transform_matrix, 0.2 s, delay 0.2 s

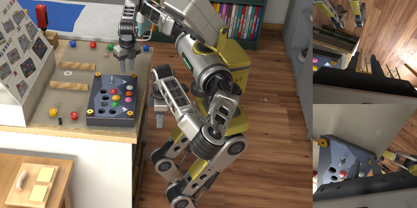R 293 -225 966, 1 1 -100, -95 -30 -1, 31. L 279 179 1016, 0 0 -100, 29 96 0, 34. Base. Camera 677 1253 2071, -26 -72 -65, -95 31 4
right matrix: 0.305 -0.952 0.007 0.293 -0.952 -0.305 0.007 -0.225 -0.005 -0.009 -1.000 0.966; gripper: 0.031
left matrix: -0.958 0.287 -0.001 0.279 0.287 0.958 -0.002 0.179 0.000 -0.003 -1.000 1.016; gripper: 0.034
base: 0.000 0.000 0.000

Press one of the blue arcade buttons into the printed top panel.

right matrix: 0.304 -0.953 -0.003 0.244 -0.953 -0.304 0.001 -0.341 -0.002 0.003 -1.000 0.957
left matrix: -0.958 0.287 0.000 0.279 0.287 0.958 -0.001 0.179 0.000 -0.001 -1.000 1.016
